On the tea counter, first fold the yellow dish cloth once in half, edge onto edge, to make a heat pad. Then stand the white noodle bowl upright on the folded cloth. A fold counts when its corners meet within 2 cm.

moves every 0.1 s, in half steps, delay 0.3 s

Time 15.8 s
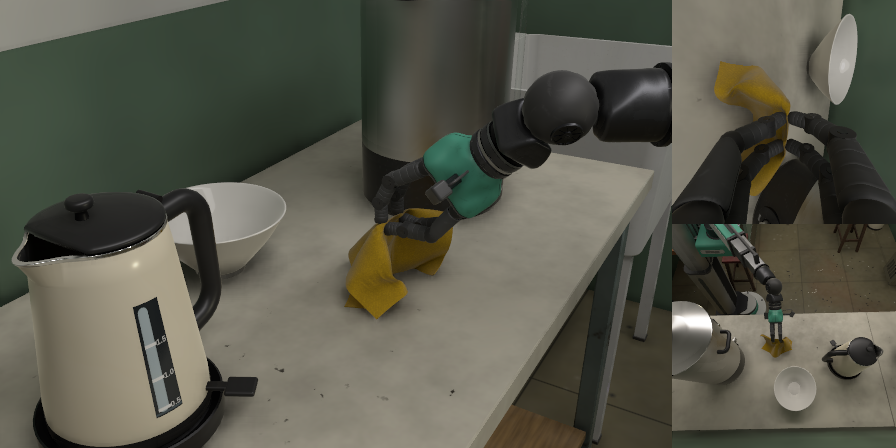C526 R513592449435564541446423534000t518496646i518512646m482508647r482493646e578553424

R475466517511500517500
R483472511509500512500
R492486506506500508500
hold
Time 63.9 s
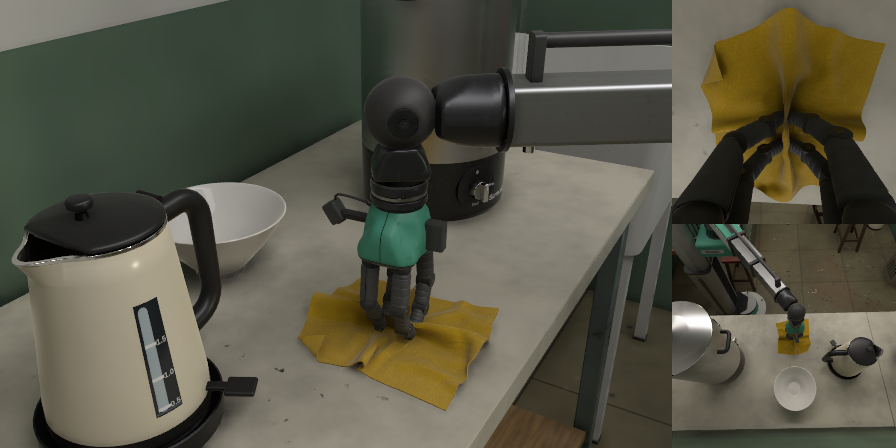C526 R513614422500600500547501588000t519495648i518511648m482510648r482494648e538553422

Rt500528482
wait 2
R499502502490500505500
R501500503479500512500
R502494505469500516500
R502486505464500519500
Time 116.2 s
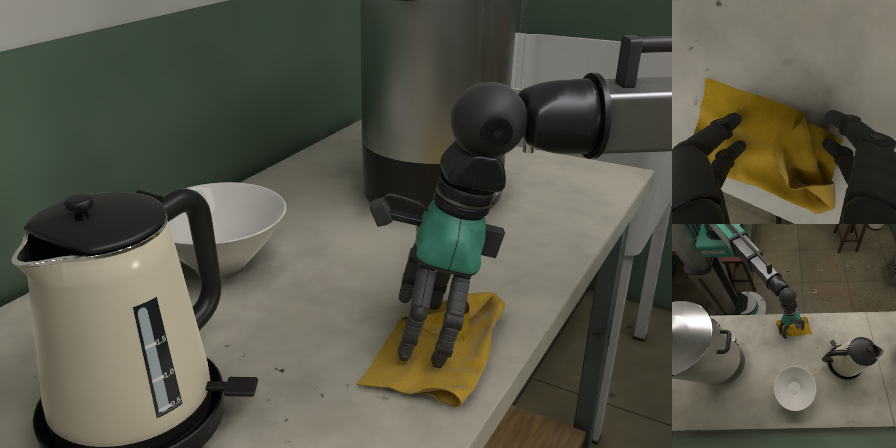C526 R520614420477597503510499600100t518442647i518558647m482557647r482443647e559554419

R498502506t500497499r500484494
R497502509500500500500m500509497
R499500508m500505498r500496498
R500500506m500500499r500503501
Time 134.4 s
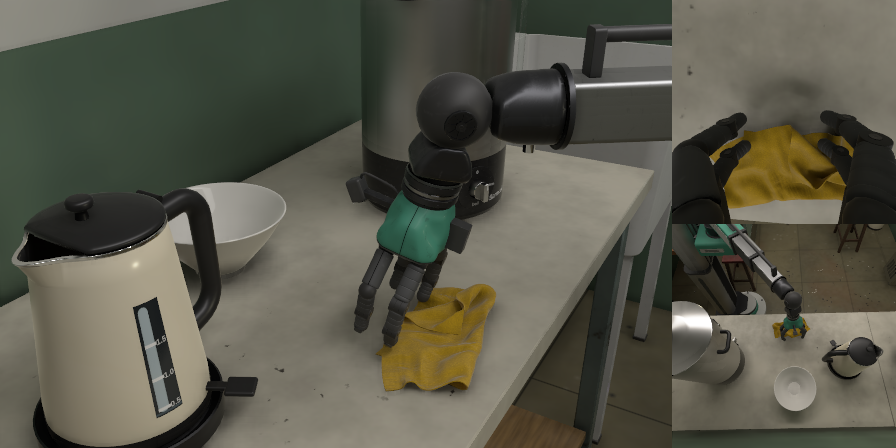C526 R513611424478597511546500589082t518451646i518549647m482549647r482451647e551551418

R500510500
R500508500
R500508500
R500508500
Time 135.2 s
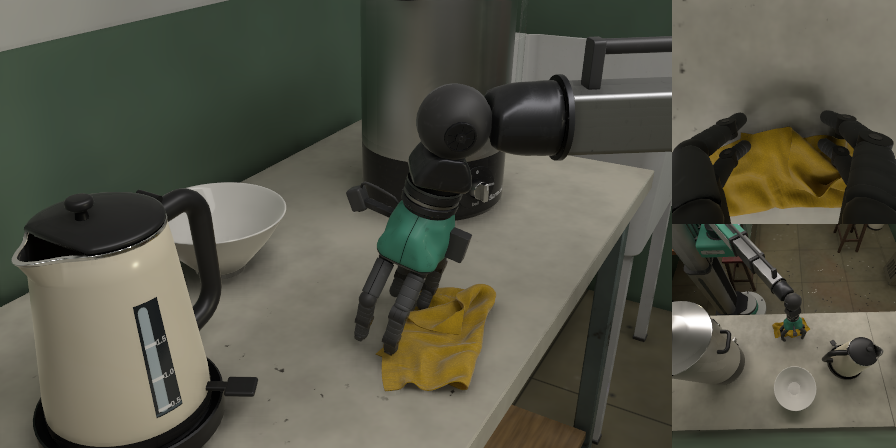C526 R513614424478597511546500589082t518451646i518549647m482549646r482450646e551554418

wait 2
Rr500501501
hold
R500502500
hold
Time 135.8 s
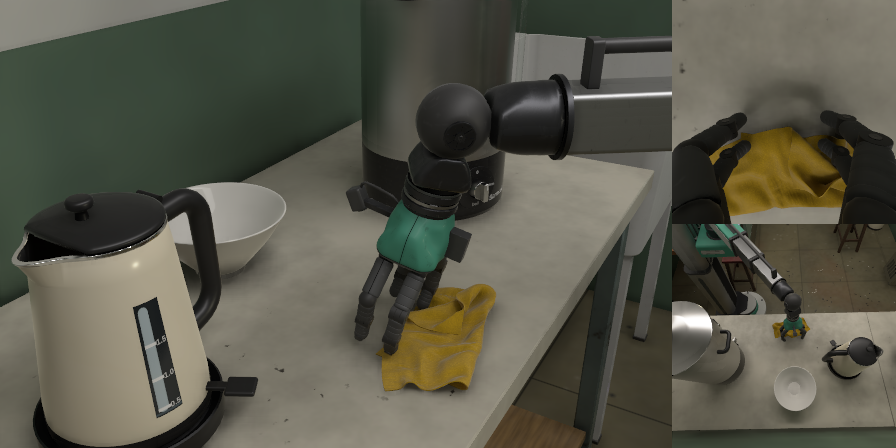C526 R513613424478597510546501589082t518451646i518549647m482549646r482451647e551554418

hold
Rt500499500i500501500m500501501r500500501
R499502502t500491500i500509500m500511501r500490501
R501502504t500487500i500513500m500517500r500484500
R502502505m500519500r500483500
R502502507m500517499r500485499
R501502509m500518498r500487498
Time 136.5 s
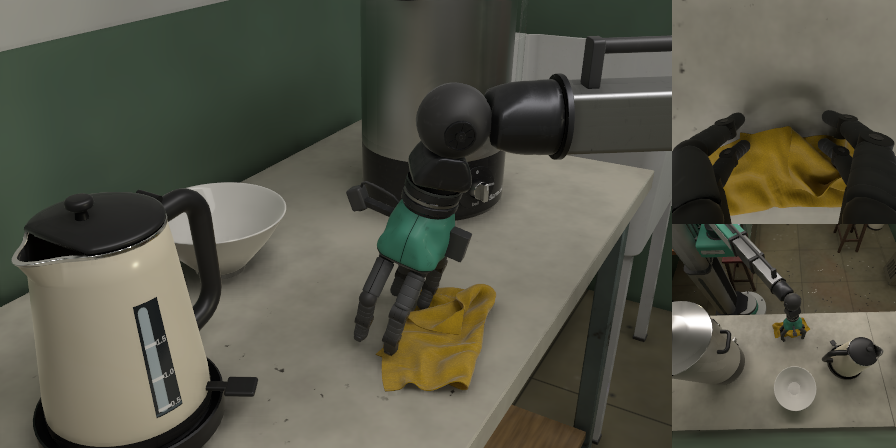C526 R513613424479597510546501589097t518443647i518556647m482553647r482445647e551554418

R501502509m500514497
R504500508m500505498r500498499
Rm500499500r500501500
R502498505498500499500m500492501r500506501
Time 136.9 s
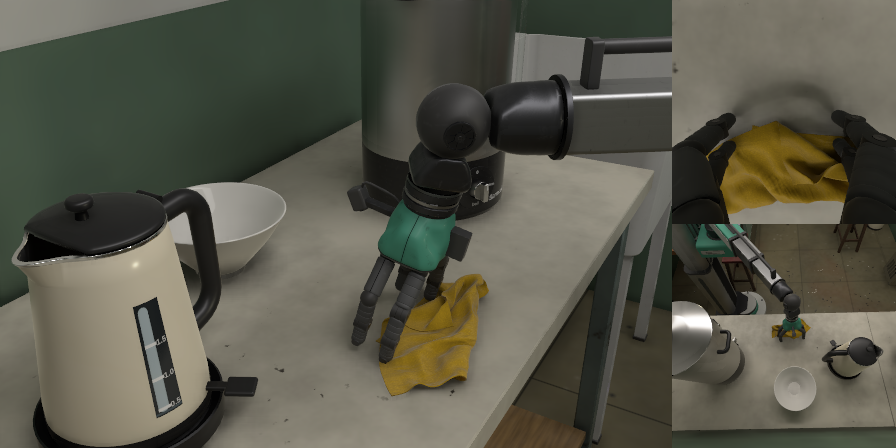C526 R513614426479597511546500589108t518438647i518562647m482571646r482431646e551554419

R502498505m500491501r500507501
Rr500506501
Rm500496501
hold
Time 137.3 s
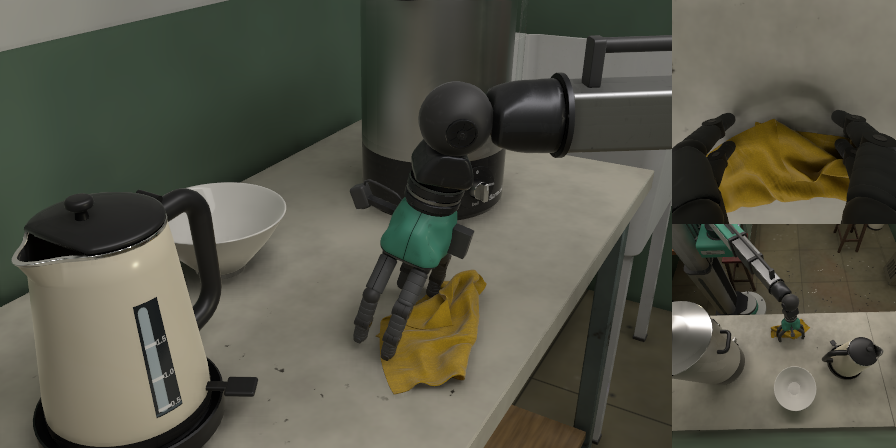C526 R514614427479597510546501589108t518438646i518562647m482566646r482435646e552554421

Rr500501500
hold
Rm500498501
hold
Rm500497500
R500492500e502492501
R500478500m500497500e502478501
R500468500m500499500e502468501
R500472500m500501500e502472501
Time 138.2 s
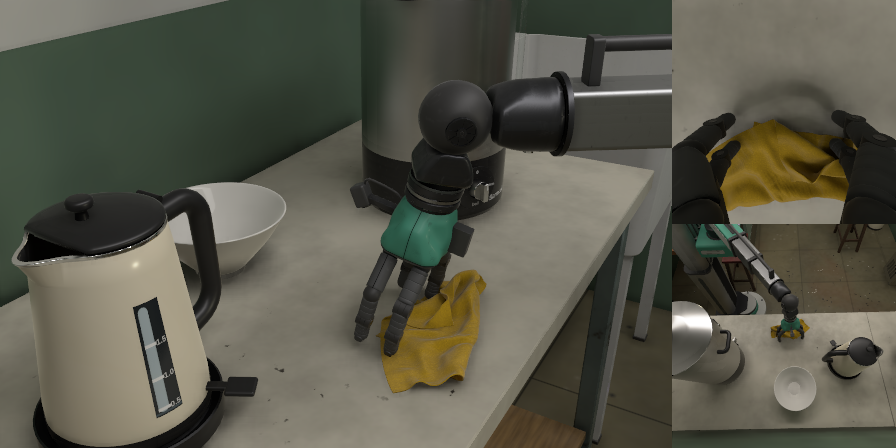C526 R514614427479597510546500589108t518438647i518562647m482562647r482438647e552553421

R500486500e502486501
hold
hold
R499500496500502500500t500504500i500498500m500497500r500503500
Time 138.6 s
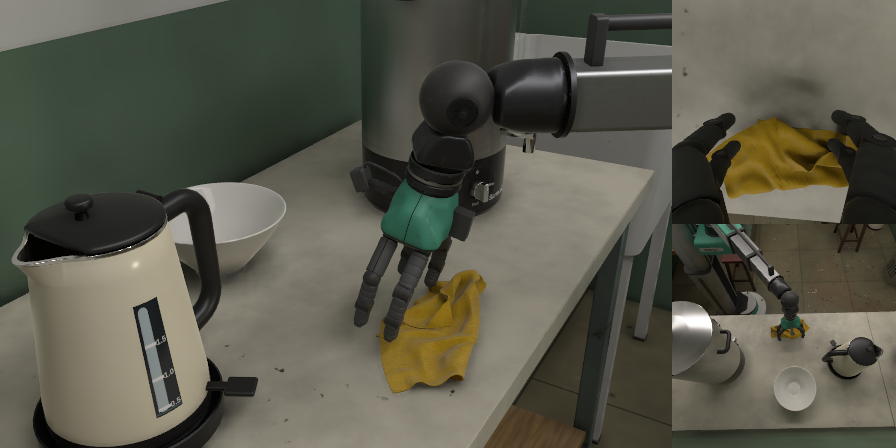C526 R514608427479597510546501589108t518438647i518562647m482561647r482438647e552548421

R500500489t500512500i500489500m500488500r500511500
R499500480502504501500t500512500m500488500r500512500
R497498478t500509500i500489500m500488500r500511500
R498500476500504500500t500504500i500489500m500488500r500511500
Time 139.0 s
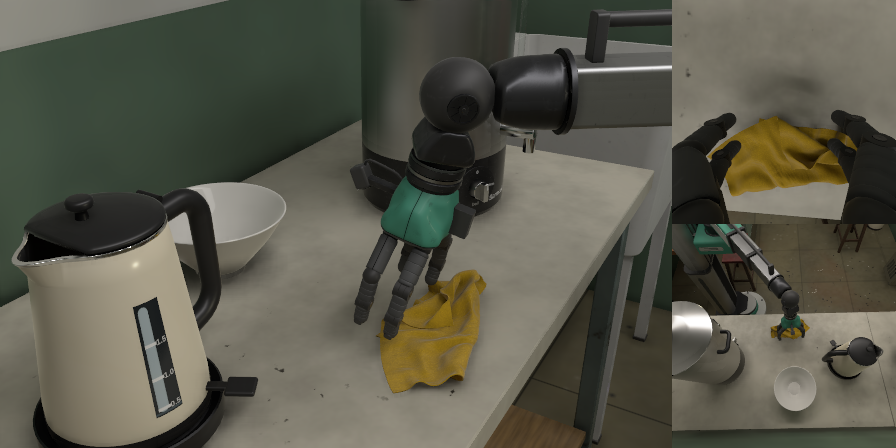C526 R514608426479597510547501589100t518443647i518559647m482558647r482441647e552548420

R500500477500506500500t500503500i500489500m500488500r500512500
R500500477t500505500i500489500m500488500r500512500
R498500476501504498500t500507500i500488500m500488500r500512500
R498500476501506498500t500509500i500488500m500494500r500511500
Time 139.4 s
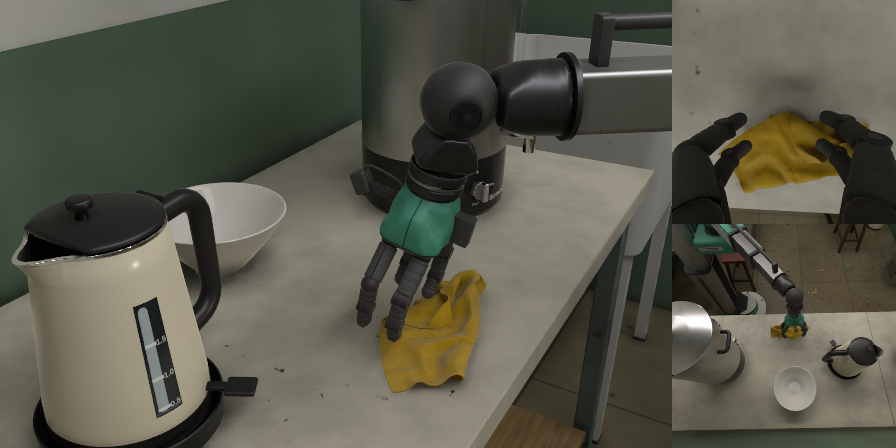C526 R514608421479597512550500587077t518452647i518544647m482542647r482456647e551548414

R498500476t500509500i500495500m500495500r500505500
R499498478502504501500t500512500i500495500m500496500r500505500
R497498478502506501500t500503500i500494499m500494499r500505499
R498500476t500510498i500480495m500481495r500519495
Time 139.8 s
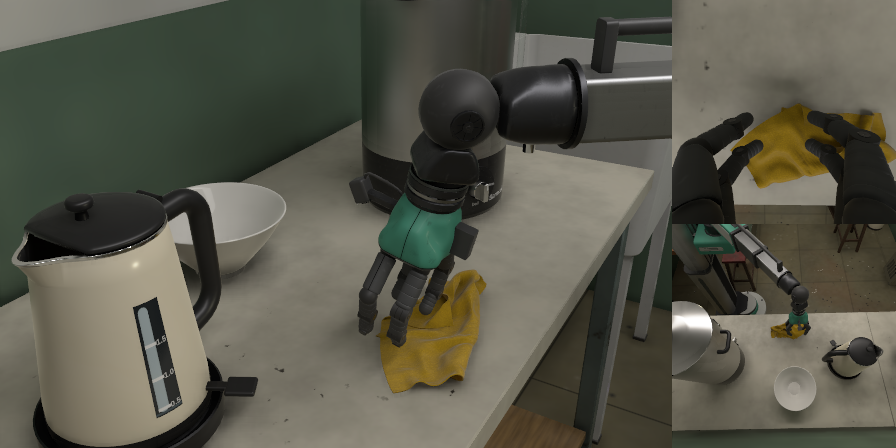C526 R513608415480597513553499585055t518461647i518532647m482533647r482468647e550548409

R498500476500504500500t500501500i500498500m500499500r500501500
R500500477500504500500t500510498i500491498m500491498r500509498
R499500478500504500500t500500501i500509502m500509502r500491502
R498500482500504500500
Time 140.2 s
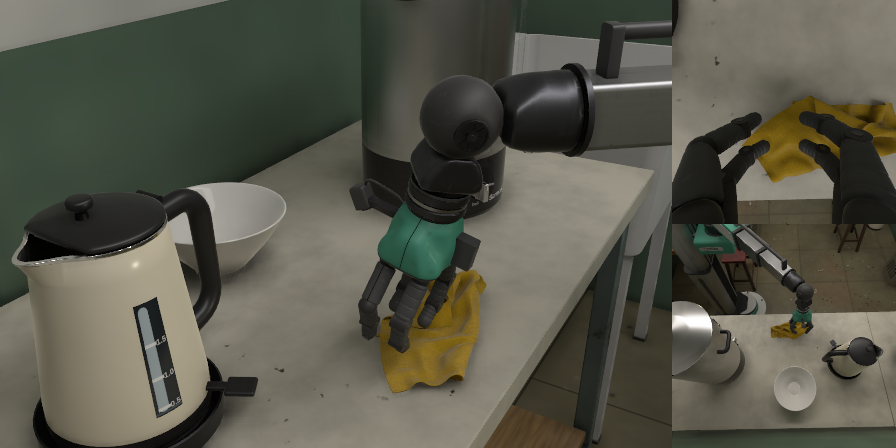C526 R513608410480597515556499583033t518471646i518520645m482520644r482480644e550548404

R498500487
hold
R501500498
hold
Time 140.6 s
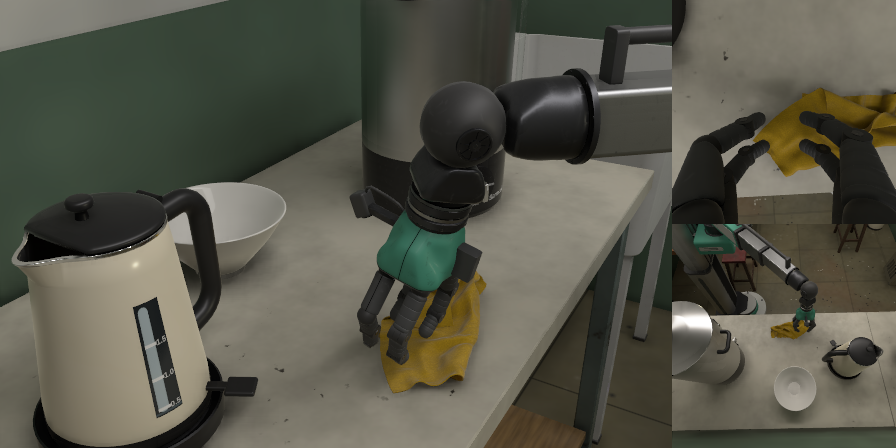C526 R513608406481597515558499582040t518471647i518527646m482528646r482472646e549548400

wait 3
R500502500
R500504500
R500506500
R500508500
R500508500
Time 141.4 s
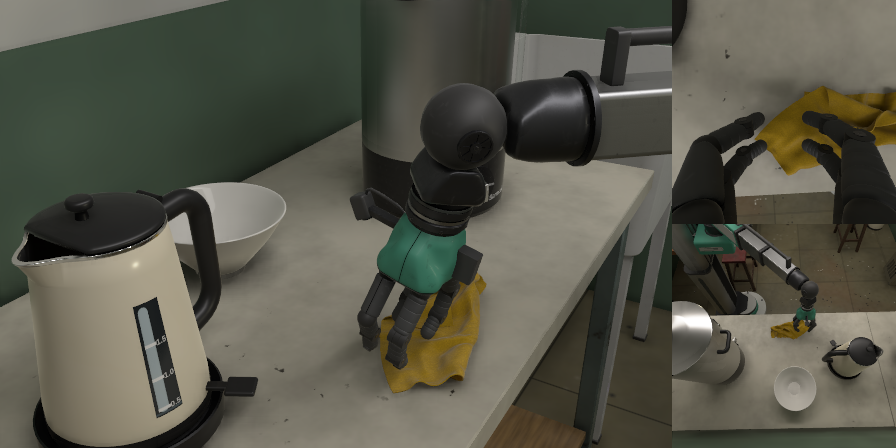C526 R513608406481597515558499582041t518471647i518528647m482529646r482471646e549549400

R500508500
R500508500
R500510500
R500510500
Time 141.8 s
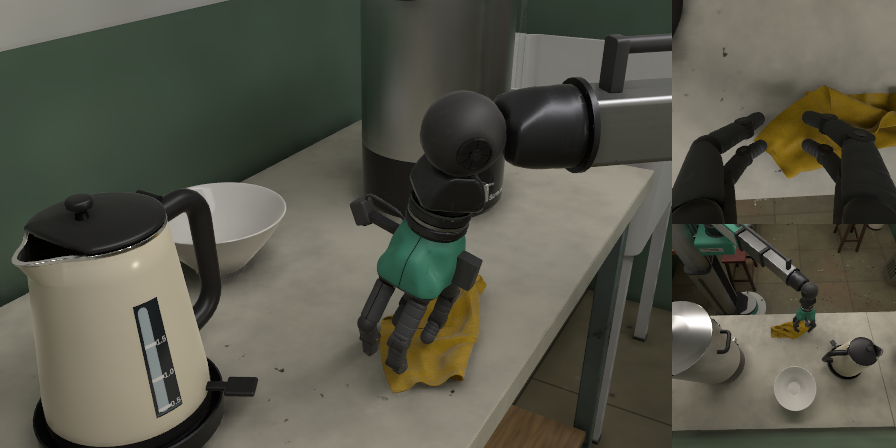C526 R513610406481597515558499582041t518471647i518528647m482529646r482471646e549550400

R500510500
R500508500
R500508500
R500508500
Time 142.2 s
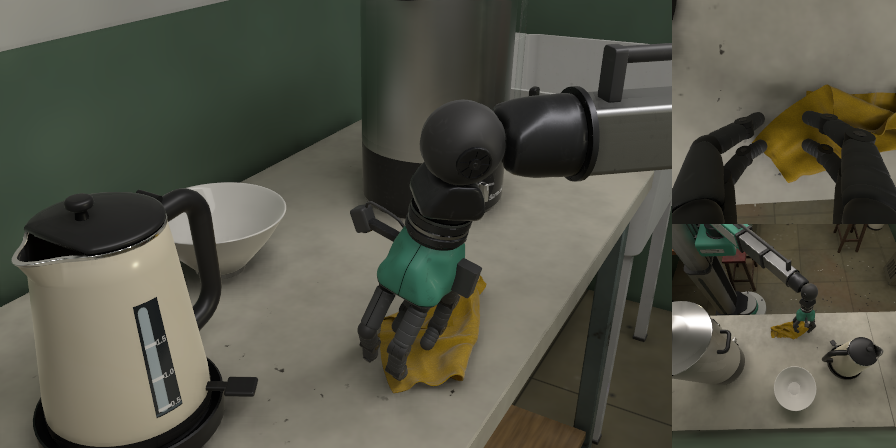C526 R513612406481597515558499582041t518471647i518528647m482529646r482471646e549552400

R500508500
R500506500
R500500500
Rm500500501
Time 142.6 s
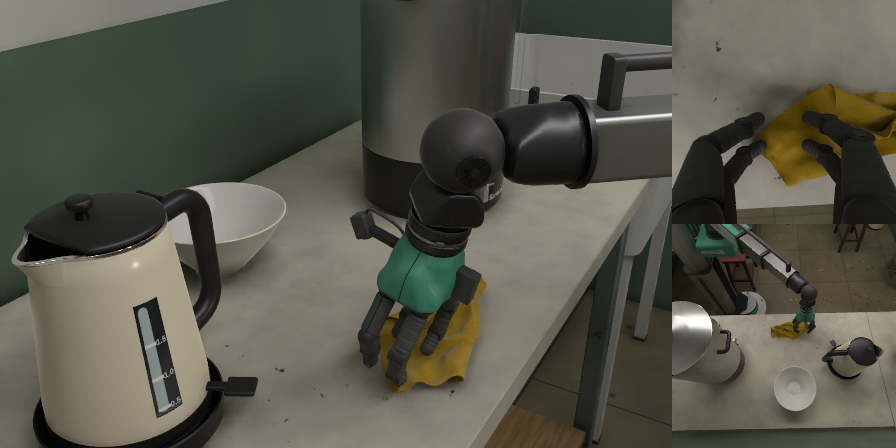C526 R513613406481597515558499582041t518471647i518528647m482529646r482471646e549554400

Rr500500501
Rm500500501r500500501
Rr500500501
Rt500504500i500496500m500496501r500503501
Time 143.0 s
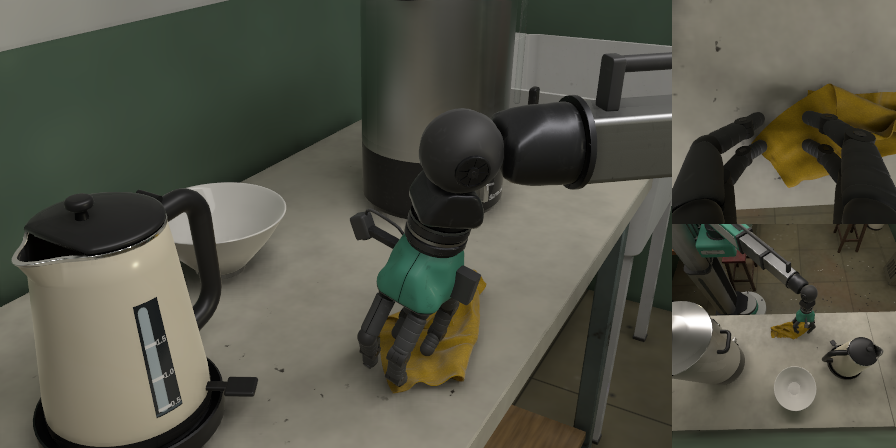C526 R513613406481597515558499582041t518471647i518528647m482529646r482471646e549554400

R501500503t500505500i500495500m500495500r500504500
Rt500505500i500495500r500505500
R502502505t500505500i500495500m500495500r500505500
R504500506t500505500i500495500m500495500r500505500
R504500506t500505500i500495500
R502500505t500505500i500495500m500496500r500504500
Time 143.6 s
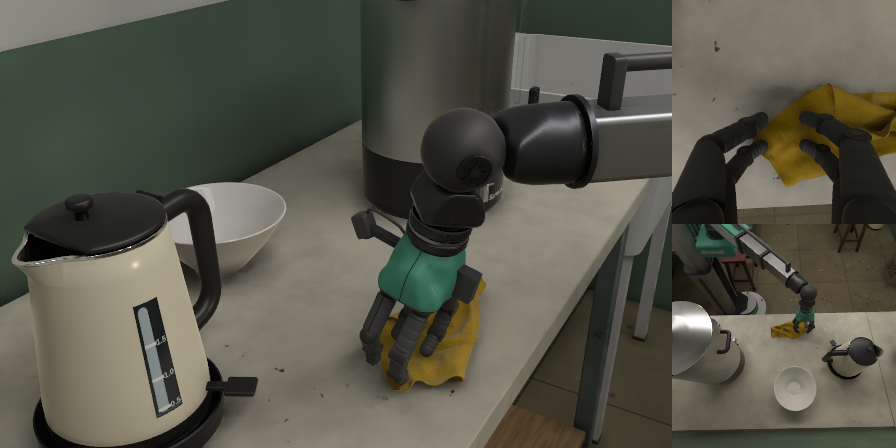C526 R513613406481597515558499582032t518476647i518524647m482525646r482473646e550554401

R502500505t500505500i500495500m500496500r500504500
R504500506t500505500i500495500r500504501
R504500506t500505500i500495500m500497501r500504501
R504500506t500505500i500495500m500497501r500504501
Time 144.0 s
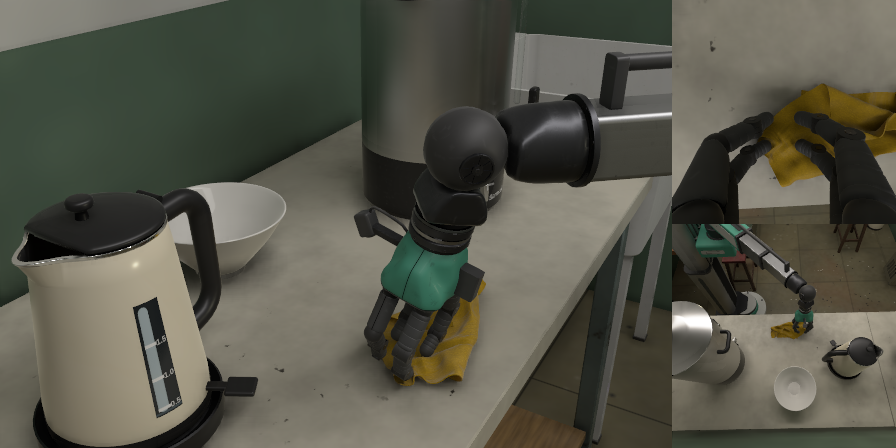C526 R514613408481597515558499582019t518483647i518518647m482520646r482477646e551554402

R504500508t500505500i500495500m500496501r500505500
R504500508t500505500i500495500m500496500r500505500
R504500508t500505500i500495500m500496500r500505500
R502500505t500505500i500495500m500496500r500505500
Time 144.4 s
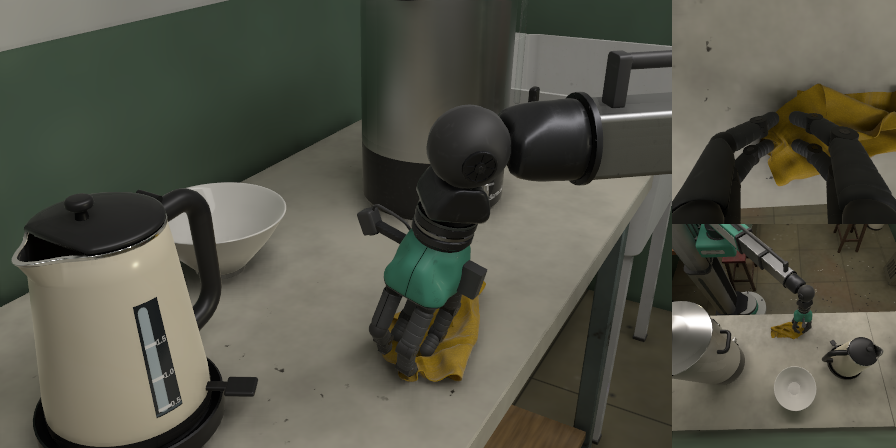C526 R515613409481597515558499582007t518489647i518512647m482515646r482480647e552554403

R502500505t500505500i500495500m500497501r500504500
Rt500505500i500494500m500497501r500504501
R501500503t500505499i500493499m500496500r500504500
Rt500505499i500492498m500496500r500505500
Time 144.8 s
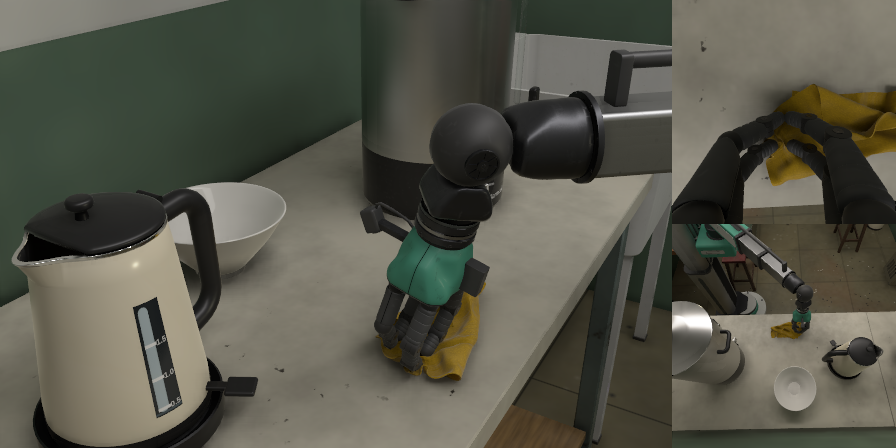C526 R516613410481597515558499582000t518494647i518508647m482510646r482486646e552554404

Rm500496500r500505500
Ri500493498m500496500r500505500
Rm500496500r500505500
Rm500499500r500506500
